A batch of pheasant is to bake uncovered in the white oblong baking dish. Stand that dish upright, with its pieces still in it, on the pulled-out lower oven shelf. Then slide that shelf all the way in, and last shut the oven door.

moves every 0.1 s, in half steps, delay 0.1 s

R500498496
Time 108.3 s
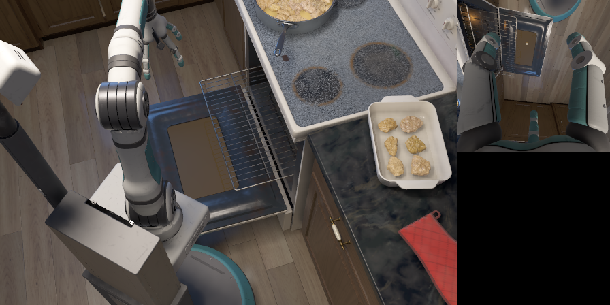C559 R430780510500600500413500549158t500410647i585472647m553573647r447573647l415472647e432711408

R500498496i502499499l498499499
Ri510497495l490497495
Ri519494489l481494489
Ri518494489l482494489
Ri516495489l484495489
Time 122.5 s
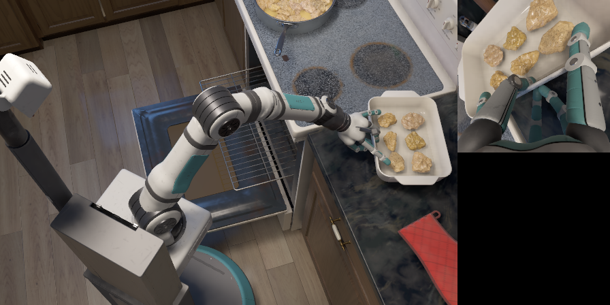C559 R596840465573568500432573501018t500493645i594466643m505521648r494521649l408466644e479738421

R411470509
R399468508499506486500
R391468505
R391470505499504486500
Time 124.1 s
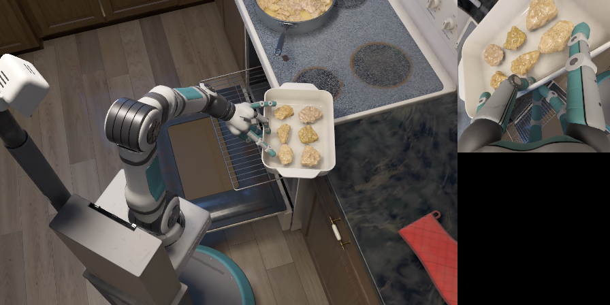C559 R509831469573568497432573505018t500493645i594466643m505521648r494521649l408467644e436720401

R390498499497498488500
R392504501497496486500
R393510505497494486500
R397518510497494488500
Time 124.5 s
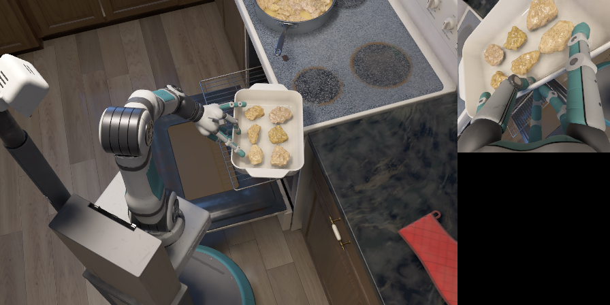C559 R485832471573568498432573503018t500493645i594466643m505521648r494521649l408466644e433719398

R404534516497494488500
R416548525499492486500
R431560536499492486500
R448568546497492488500
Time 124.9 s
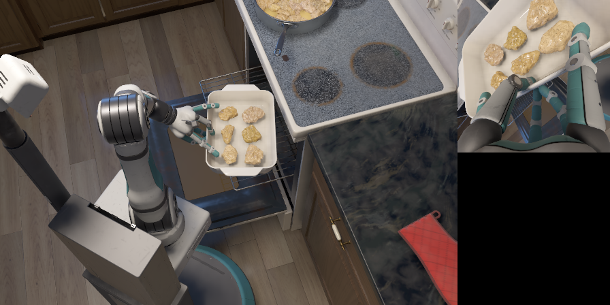C559 R467839474573568501432573500018t500493645i594466643m505521648r494521649l408467644e430721409

R464578549497494488500
R474582550499494486500
R480582550499494486500
R484582553499494486500
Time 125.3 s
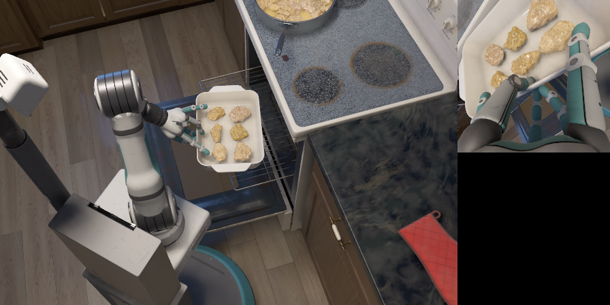C559 R456858488573568505432573496018t500493645i594466643m505522648r494521649l408467644e423728432

R490582551499494486500
R494584552501494488500
R498584552501494488500
R498584550501494486500
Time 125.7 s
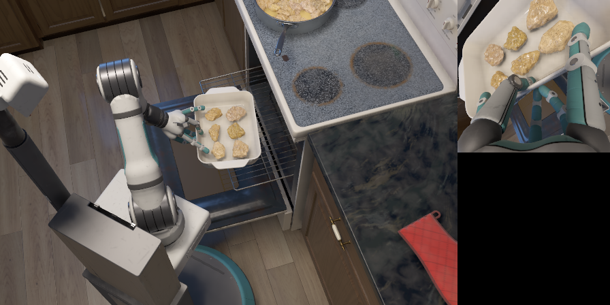C559 R454875499573568508432573492018t500493645i594466643m505522648r494521649l408467644e419743452

R500582550499494486500
R502582550501494486500
R504584548501494486500
R504584548501492486500
